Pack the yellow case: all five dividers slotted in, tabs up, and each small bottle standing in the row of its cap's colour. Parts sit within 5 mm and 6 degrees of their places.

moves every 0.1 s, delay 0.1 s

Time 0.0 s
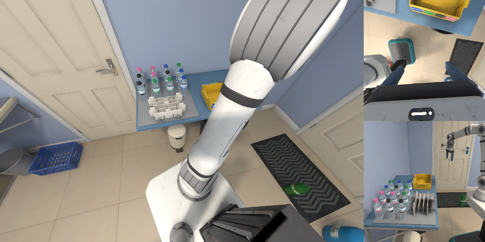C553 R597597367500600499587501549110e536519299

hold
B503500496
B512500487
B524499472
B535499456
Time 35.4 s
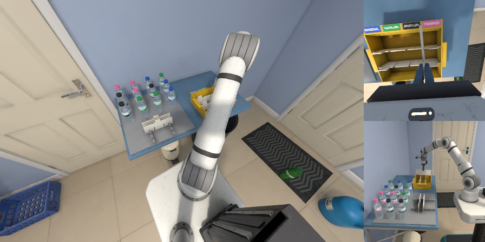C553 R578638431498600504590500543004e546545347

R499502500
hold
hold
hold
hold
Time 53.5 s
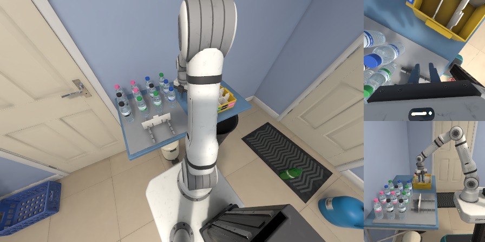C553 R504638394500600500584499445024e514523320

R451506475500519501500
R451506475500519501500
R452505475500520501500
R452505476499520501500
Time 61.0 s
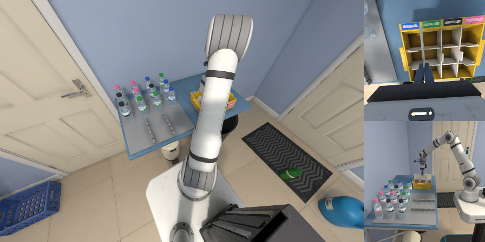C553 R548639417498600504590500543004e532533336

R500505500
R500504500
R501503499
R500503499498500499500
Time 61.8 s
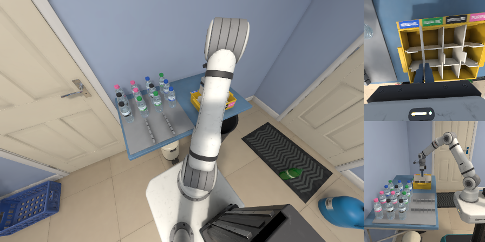C553 R548643417500600499590500543004e532535339

R500502500
hold
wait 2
R500505500
R500511500
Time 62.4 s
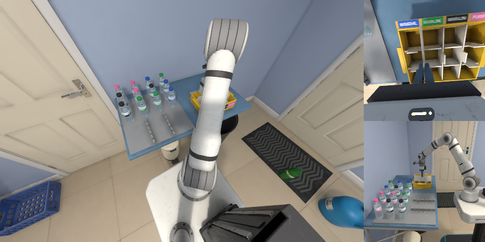C553 R548644417500600499590500543004e532535340

R500515500
R500516500
R500516500
R500516500
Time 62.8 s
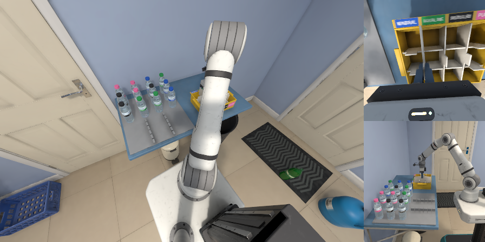C553 R548649417500600499590500543004e533537342

R500516500
R500515499
R500513500
R500511500
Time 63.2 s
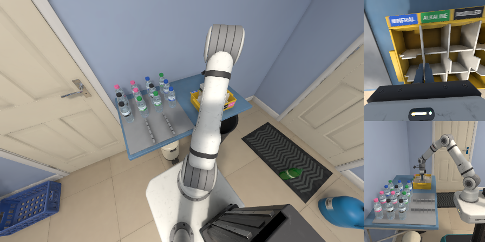C553 R548656417500600499590500543004e533540345

R500509500
R500507500500500500520
R500504500
hold
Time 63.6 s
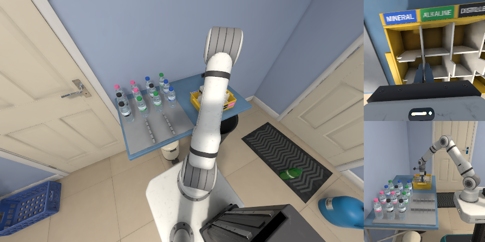C553 R548660417500600499590500543005e534541347

hold
hold
hold
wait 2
R500487500500500500527
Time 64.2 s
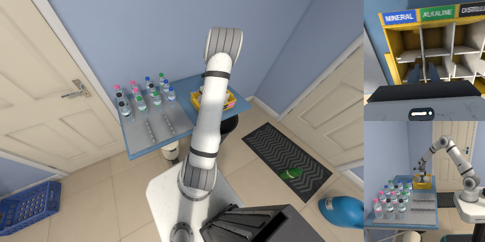C553 R548661417500600499590500543024e534542347

R498473500
R491464499
R481465499
R467470500
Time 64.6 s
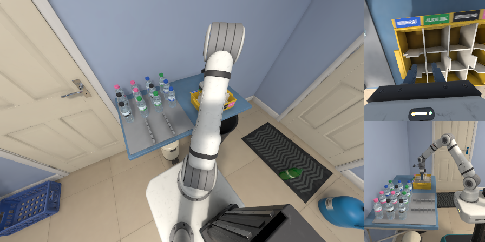C553 R546650417500600499590500543043e532538343

R455474500
R449477500
R448476500500499501500
R448476500
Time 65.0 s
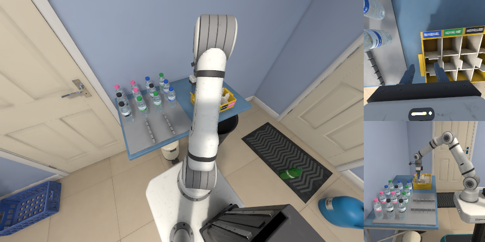C553 R527639417501600499590500543051e524533338

R447476500
R447477500
R448477501
R450477500501500501500
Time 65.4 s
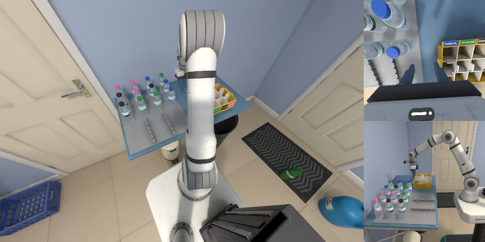C553 R505629417500600499590500544051e515530334

R452479500
R463489499
R476500500
R490508501
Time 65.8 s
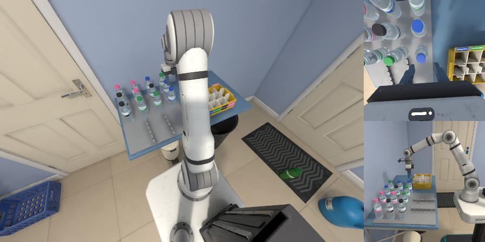C553 R488623417500600500590500544051e508530332

R497509500
R500507500
hold
hold
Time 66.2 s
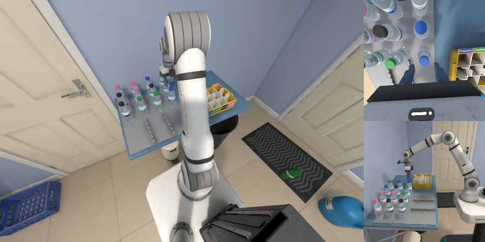C553 R486626417500600500590500544051e507531333

hold
hold
R499506500
R499514501
R499519502
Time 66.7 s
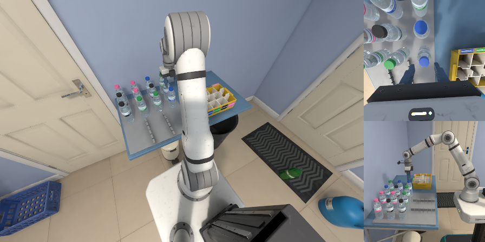C553 R486627417500600500590500544051e507531334

R499519501
R500516500
R500512500
R500507500
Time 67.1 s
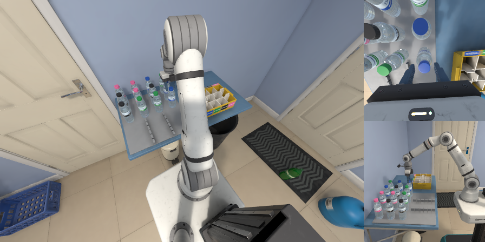C553 R486635418500600500590500544051e506533337

hold
hold
R500500500500500500468
hold
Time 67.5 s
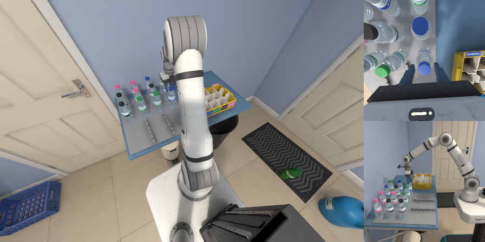C553 R486636418500600500590500544051e506534337

hold
hold
hold
hold
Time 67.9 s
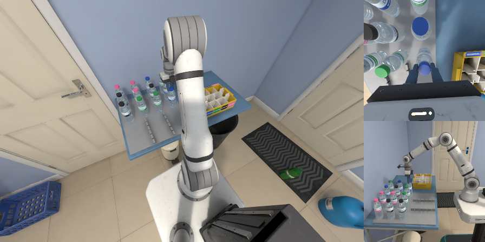C553 R486636418500600500590500544030e506534337

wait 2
R500486499
R502473499
R508464498
R517465495
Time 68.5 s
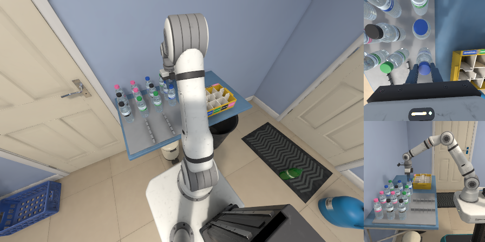C553 R486629418500600500590500544030e507532335

R531473490
R543480486
R551483484
R553483483
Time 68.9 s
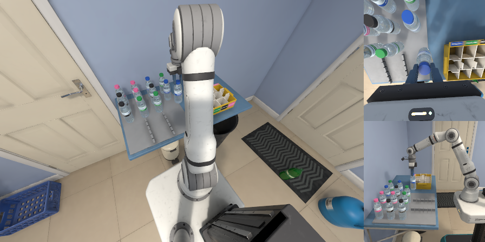C553 R500619413499600500590501544030e512527328

R554484483
R554484483
R554484483501500499500
R553484483
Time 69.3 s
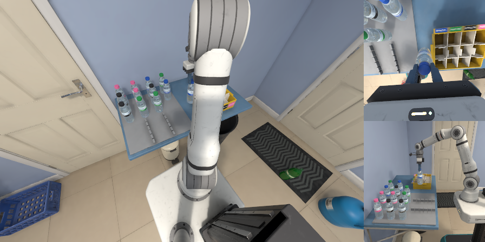C553 R522613406499600500590501544030e520523319

R552484483
R549486485
R538494489
R525502493
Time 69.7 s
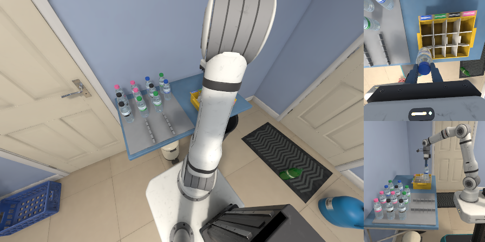C553 R543607400499600501590500544030e525520312

R512508497
R504509499
R500506499
hold
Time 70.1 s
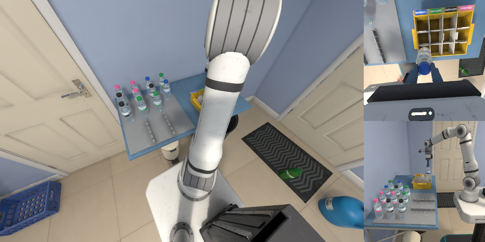C553 R548611398500600501590500544030e527521312

R500499500
hold
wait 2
R500505500
R500512499
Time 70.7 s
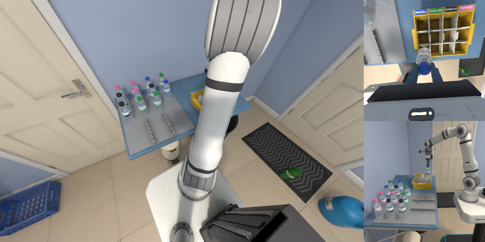C553 R548611398500600501590500544030e527521312

R500518499
R500519499
R500520500
R500521500
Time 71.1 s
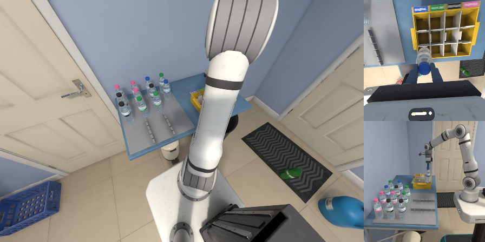C553 R548619398500600501590500544030e527521314

R500525500
R500529499
R500527500
R500522499
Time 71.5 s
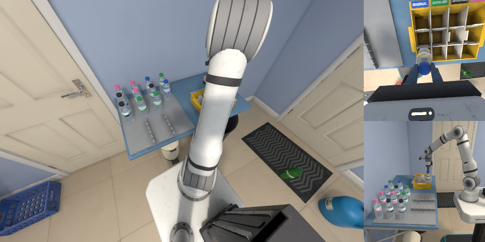C553 R548630398500600501590500544030e529523319

R500515500
R500511499500500500520
R500506500
hold
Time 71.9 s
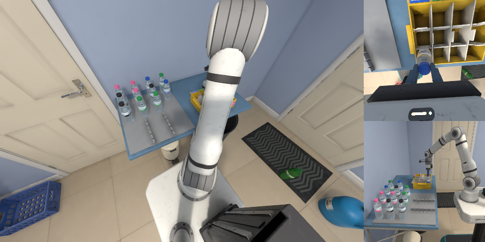C553 R548637398500600501590500544036e530525323

hold
hold
hold
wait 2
R500488500
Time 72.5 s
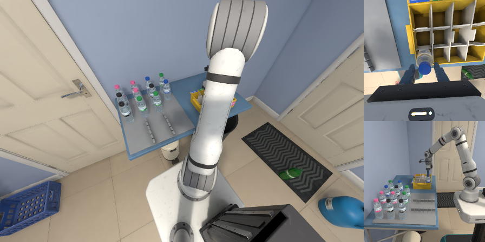C553 R548637398500600501590500544050e530525323

R498476500
R490472502
R480478505
R466487511
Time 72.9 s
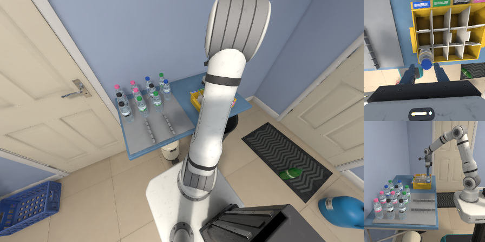C553 R545628399500600501590500544050e528523319

R455494514
R448497516
R447497516
R447496516
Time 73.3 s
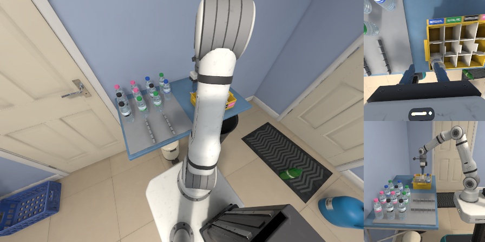C553 R524625405500600501590499544050e521524321

R446496515500500501500
R446497516
R447497516
R447497516
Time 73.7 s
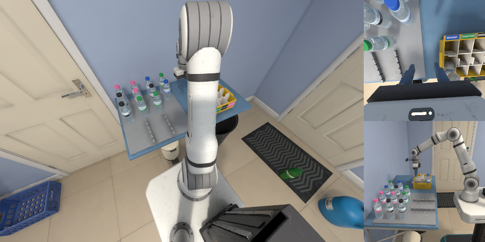C553 R504624411500600501590499544050e515526325

R446496516499500501500
R446497516
R447497516
R447497515
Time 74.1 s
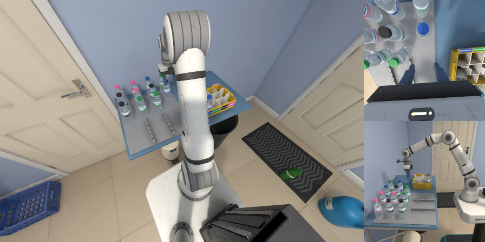C553 R482623418500600500590500544050e507530332

R447496516
R448497516
R451498515
R463503510
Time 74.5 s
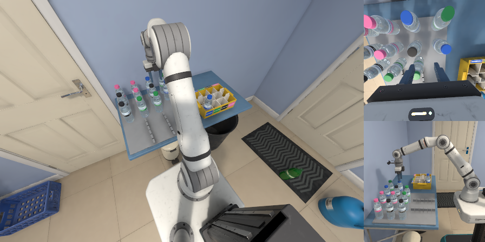C553 R460621424500600500590500544050e496538340

R477509507
R490512503
R496510501
R500506499
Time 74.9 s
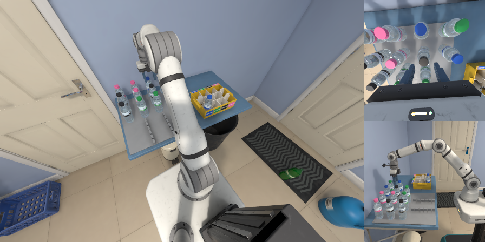C553 R451625427500600500590500544050e490543345

R501502500
hold
R500500500
hold
hold
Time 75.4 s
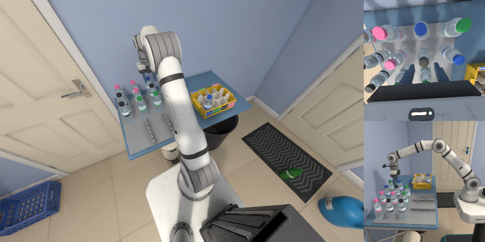C553 R452626427500600500590500544050e490544345

R499510499
R499521498
R499525499
R500521500
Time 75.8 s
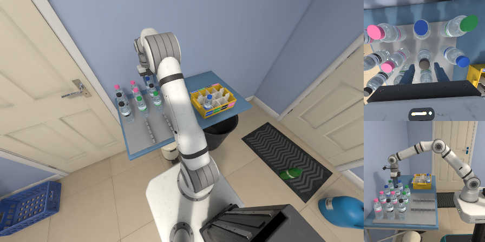C553 R451632427500600500590500544050e490545346

R501512500
hold
hold
R500499499500500500468
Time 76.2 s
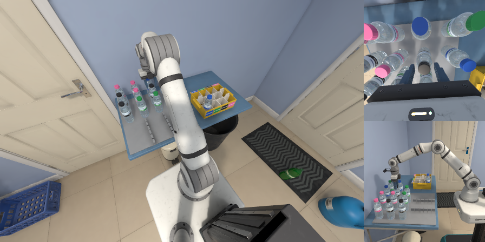C553 R451636427500600500590500544050e489546347

hold
hold
R500500500
hold
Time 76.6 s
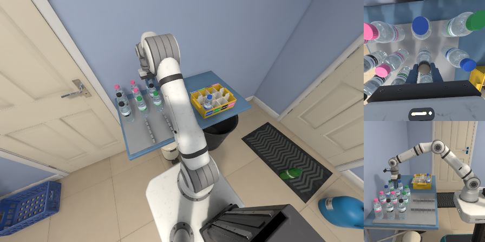C553 R451636426500600500590500544031e489546347

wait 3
R500487500
R500473500
R502456500
R505447499
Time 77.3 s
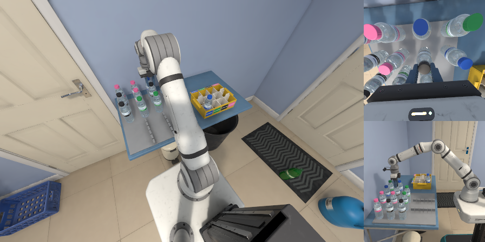C553 R451631426500600500590500544030e490545345

R511444498
R518446497
R527451497
R534455497
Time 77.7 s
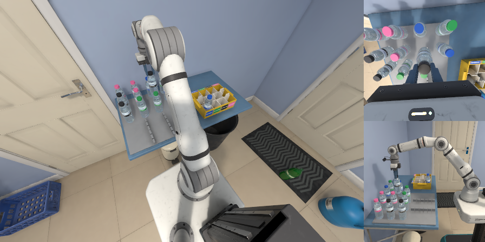C553 R456610426500600500590500544030e494539341

R540461495
R544466494
R548473494
R551478494
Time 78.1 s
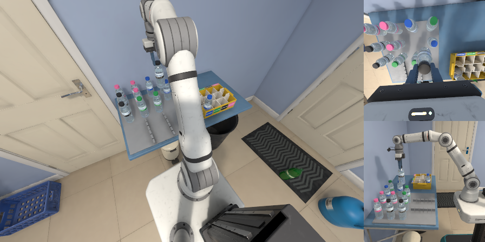C553 R471593424499600500590500544030e502533336

R553484494
R554489494
R555495494
R556500494
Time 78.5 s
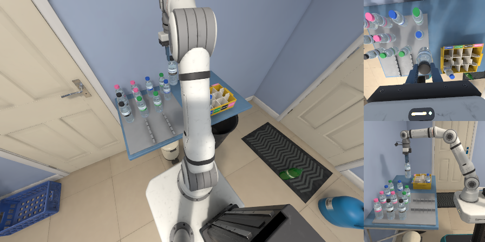C553 R493586422499600500590501544030e511528330

R555505493501500499500
R554509493
R554511494
R554512494
